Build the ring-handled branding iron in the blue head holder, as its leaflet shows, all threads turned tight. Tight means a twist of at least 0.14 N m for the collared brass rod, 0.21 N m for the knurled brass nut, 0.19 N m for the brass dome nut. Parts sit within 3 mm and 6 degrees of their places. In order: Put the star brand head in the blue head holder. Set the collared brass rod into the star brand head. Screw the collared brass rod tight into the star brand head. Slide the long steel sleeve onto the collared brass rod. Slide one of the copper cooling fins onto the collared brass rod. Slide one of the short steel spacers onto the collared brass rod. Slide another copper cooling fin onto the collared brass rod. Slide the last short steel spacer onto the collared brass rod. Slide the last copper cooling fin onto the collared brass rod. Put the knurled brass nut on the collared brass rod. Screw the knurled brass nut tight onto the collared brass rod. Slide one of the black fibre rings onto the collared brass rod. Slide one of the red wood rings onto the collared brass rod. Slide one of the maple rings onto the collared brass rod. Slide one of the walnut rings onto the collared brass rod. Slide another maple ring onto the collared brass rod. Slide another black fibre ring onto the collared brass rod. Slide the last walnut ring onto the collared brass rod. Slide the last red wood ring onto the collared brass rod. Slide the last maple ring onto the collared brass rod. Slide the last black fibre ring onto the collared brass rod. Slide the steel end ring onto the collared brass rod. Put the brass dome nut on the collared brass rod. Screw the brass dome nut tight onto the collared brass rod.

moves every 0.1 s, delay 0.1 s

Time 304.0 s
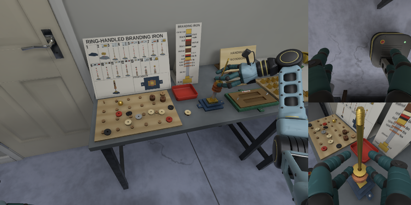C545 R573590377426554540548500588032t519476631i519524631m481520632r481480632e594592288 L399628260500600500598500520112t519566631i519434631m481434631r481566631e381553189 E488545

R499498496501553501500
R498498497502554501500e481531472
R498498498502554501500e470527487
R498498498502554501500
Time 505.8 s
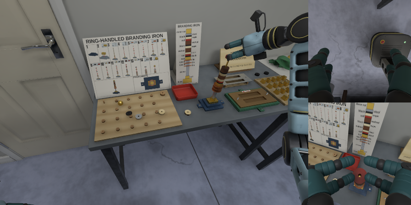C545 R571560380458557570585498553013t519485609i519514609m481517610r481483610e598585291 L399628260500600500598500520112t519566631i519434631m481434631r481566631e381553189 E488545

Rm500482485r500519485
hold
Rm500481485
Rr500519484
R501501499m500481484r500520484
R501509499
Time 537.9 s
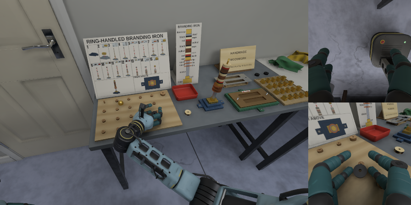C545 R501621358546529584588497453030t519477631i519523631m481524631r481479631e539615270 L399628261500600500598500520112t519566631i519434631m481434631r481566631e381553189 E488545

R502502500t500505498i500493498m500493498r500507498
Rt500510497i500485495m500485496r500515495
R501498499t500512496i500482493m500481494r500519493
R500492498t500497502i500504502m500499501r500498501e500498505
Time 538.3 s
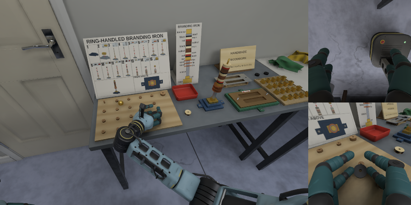C545 R501621358546529584588496453012t519485629i519513628m481522630r481481630e539615270 L399628261500600500598500520112t519566631i519434631m481434631r481566631e381553189 E488545

R499486497m500499501e500497506
R499483496i500512504e499497505
R499486496e498498503
R499492497t500499500m500501500
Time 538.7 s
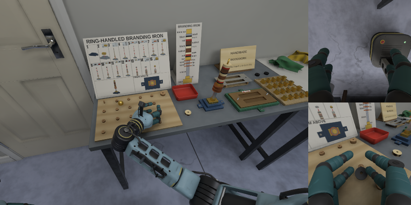C545 R500617357546529584588496453023t519480631i519519631m481520631r481480631e539615271 L399628261500600500598500520112t519566631i519434631m481434631r481566631e381553189 E488545

R500496498
hold
hold
hold
hold
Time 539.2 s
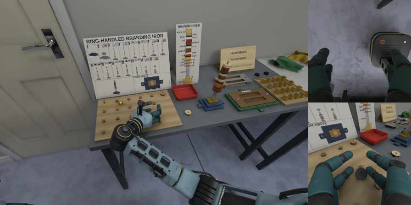C545 R500615356546529584588496453025t519480631i519521631m481521631r481479631e539614272 L399628261500600500598500520112t519566631i519434631m481434631r481566631e381553189 E488545

Rt500493502i500507502m500507502r500493502
Rt500479504i500521504m500521504r500479504
Rt500464502i500534502m500536502r500464502
Rt500464498i500536499m500538498r500462498
Rt500475496i500528496m500528496r500472496
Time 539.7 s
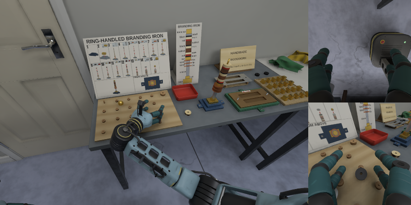C545 R500615356546529584588496453076t519452635i519544635m481545635r481455635e539614272 L399628261500600500598500520112t519566631i519434631m481434631r481566631e381553189 E488545

hold
Rm500506498r500494498
hold
Rt500505500i500494500m500495500r500505500
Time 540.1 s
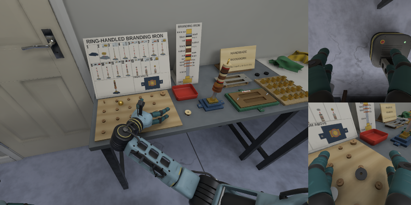C545 R500615356546529584588496453112t519434632i519565631m481566631r481435631e539614272 L399628261500600500598500520112t519566631i519434631m481434631r481566631e381553189 E488545

R501499500499495499500t500512500i500488500m500488500r500512500
R501497499498488498500i500488500
R501496499497480496500t500510499i500489499m500490499r500510499
R501494498496474494500t500510499i500489499m500490499r500510499
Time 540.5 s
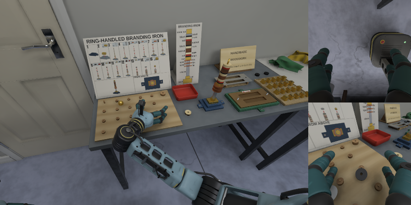C545 R500615356540530587592494460092t519446632i519554631m481555632r481445632e541615271 L399628261500600500598500520112t519566631i519434631m481434631r481566631e381553189 E488545

R501494498496470493500t500511496i500488494m500489497r500511497
R501493498495468493500t500512489i500487488m500488491r500512491e549504500
R501493499495467493500t500517483i500483483m500485485r500515485e551499503
R501492499495467493500t500514485i500486485m500484484r500516484e551494507
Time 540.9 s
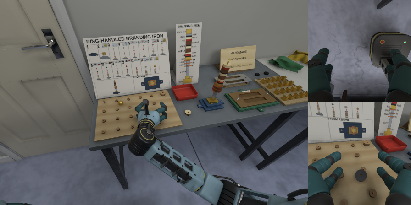C545 R499613356510533594599485494062t519461624i519539624m481541626r481459626e554618269 L399628261500600500598500520112t519566631i519434631m481434631r481566631e381553189 E488545

R501493498495467493500t500510489i500490489m500488487r500512487e551490509
R501492498495467493500t500504495i500493493m500491491r500509491e551485513
R501492499495467493500t500502497i500498497m500497496r500503496e550479517
R501492499495467493500t500502498i500498498m500498497r500502497e549473520
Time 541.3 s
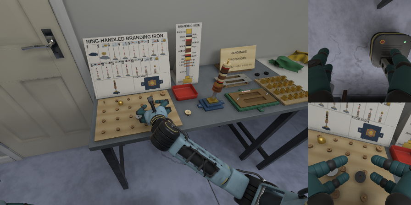C545 R498611356478539589592477533036t519474611i519526610m481526611r481474611e571615272 L399628261500600500598500520112t519566631i519434631m481434631r481566631e381553189 E488545

R501493499495466493500t500501499i500498499m500499499r500501499e547467523
R501493499495466493500t500505497i500492496m500492496r500508496e544462524
R502492499494466493500t500502499i500497499m500497499r500503499e540458526
R502492500494467493500t500500501i500501500m500501500r500500499e533456526
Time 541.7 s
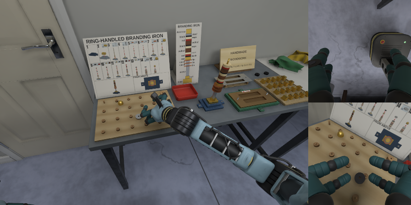C545 R497609355450547573570472566028t519477608i519521608m481522608r481478609e587605279 L399628261500600500598500520112t519566631i519434631m481434631r481566631e381553189 E488545

R502492500494467493500t500498501m500503501r500497501
R502491501494467493500i500503501
R502491501494467493500
R502490501494467493500
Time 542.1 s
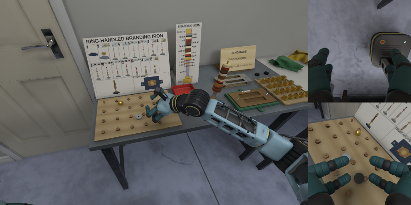C545 R496607354432556546537473589032t519476609i519524609m481524609r481476609e596592287 L399628260500600500598500520112t519566631i519434631m481434631r481566631e381553189 E488545

R501490500494467493500
R500490500494466494500
R499491499494466494500
R499492499494466494500
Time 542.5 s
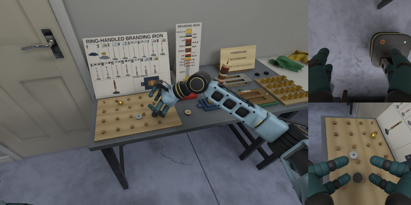C545 R496604354425565514499477597032t519476609i519524609m481524609r481476609e594585294 L399628260500600500598500520112t519566631i519434631m481434631r481566631e381553189 E488545

R499495499495467493500
R499500499495469493500
R499515498497477495500
R500530498498486496500
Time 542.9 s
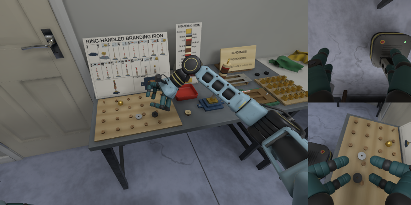C545 R496604353431570482461485591032t519476609i519524609m481524609r481476609e582581303 L399628260500600500598500520112t519566631i519434631m481434631r481566631e381553188 E488545

R501536498
R501532499
R501520499
hold
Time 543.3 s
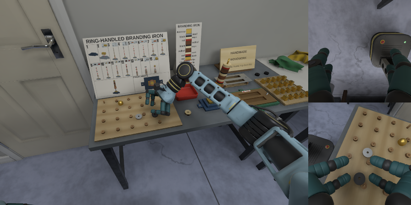C545 R496615352434571475453487587032t519476609i519524609m481524609r481476609e577583305 L399628260500600500598500520112t519566631i519434631m481434631r481566631e381553188 E488545

R501503500
hold
hold
hold
R502506501501500501500
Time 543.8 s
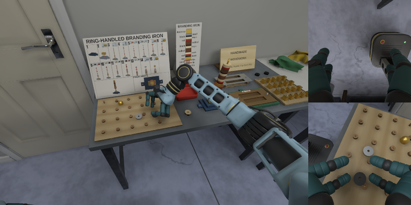C545 R496616353434571475453487588032t519476609i519524609m481524609r481476609e576584304 L399628260500600500598500520112t519566631i519434631m481434631r481566631e381553188 E488545

R503513502
R503519503501500501500
R503519503501500501500
R502513502
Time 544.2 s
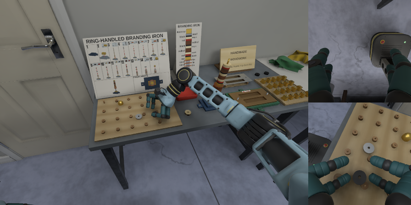C545 R497621354434571476453486587032t519476609i519524609m481524609r481476609e576585304 L399628260500600500598500520112t519566631i519434631m481434631r481566631e381553188 E488545

hold
hold
R501500499
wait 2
Rt500505500i500495500m500495500r500505500
hold
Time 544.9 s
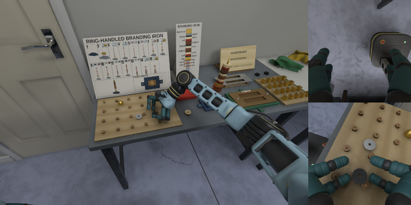C545 R497624354433571476454485587032t519476609i519524609m481524609r481476609e576586303 L399628260500600500598500520112t519566631i519434631m481434631r481566631e381553188 E488545

Rt500505500i500495500m500495500r500505500
Rt500505500i500495500m500495500r500505500
Rt500505500i500495500m500495500r500505500
Rt500501499i500498499m500497499r500503499
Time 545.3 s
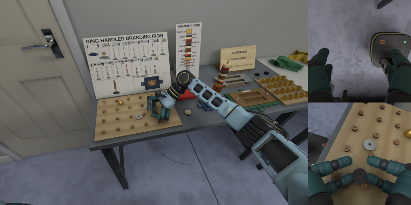C545 R497624354433571476454485587021t519482609i519519609m481519609r481481609e576586303 L399628260500600500598500520112t519566631i519434631m481434631r481566631e381553188 E488545

Rt500503498i500495497m500495497r500505497
Ri500495498m500494497r500506497
R500496498t500503499i500495498m500493497r500507497
R499490497t500502499m500493496r500507496
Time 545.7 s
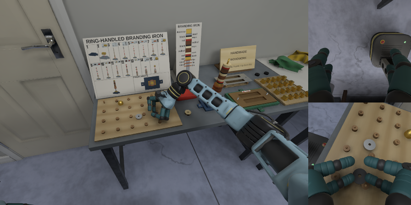C545 R497623354433571477454485587013t519485608i519514607m481517609r481483609e576586303 L399628260500600500598500520112t519566631i519434631m481434631r481566631e381553189 E488545

R499485496t500502499i500497498m500492495r500508495
R499483495t500498502i500504503m500498500r500502500
R499486496i500504503m500497499
R500491497r500503499
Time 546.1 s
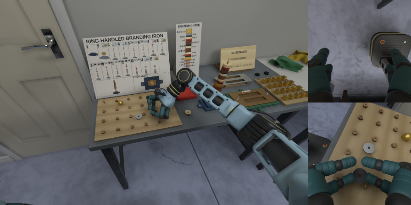C545 R496620353433571477454485587007t519487607i519511606m481517609r481483609e577585303 L399628260500600500598500520112t519566631i519434631m481434631r481566631e381553188 E488545

R500496498m500496499
Rr500504499
Rr500505498
Rm500496498
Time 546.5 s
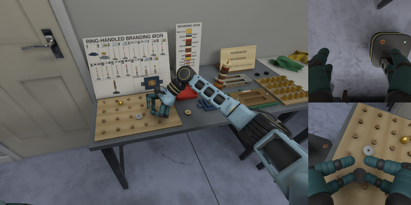C545 R496617353433571477454485587013t519485609i519514609m481516610r481483610e577585303 L399628260500600500598500520112t519566631i519434631m481434631r481566631e381553188 E488545

Rm500495497r500505497
R501491499r500505497
R501479499r500506496
R505464501500501500500m500494496e506485506
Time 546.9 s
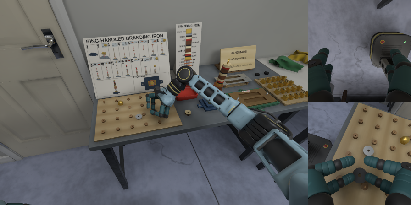C545 R496617353433571476454485587013t519485609i519514609m481517611r481483611e577585304 L399628260500600500598500520112t519566631i519434631m481434631r481566631e381553188 E488545

R511453503500503500500
R520452506499510502500
R528457509498520504500m500493495r500507495
R537462512497528505500
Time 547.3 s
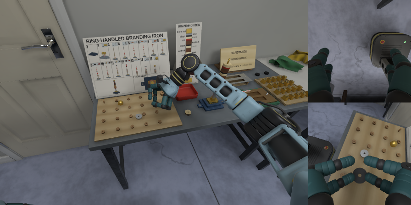C545 R498605353433571478456485588013t519485609i519514609m481517611r481483610e581580305 L399628260500600500598500520112t519566631i519434631m481434631r481566631e381553188 E488545

R543463514496532506500m500492495
R547462515496533507500m500492494r500508494
R548462516496534507500
R548462516496534506500m500491494
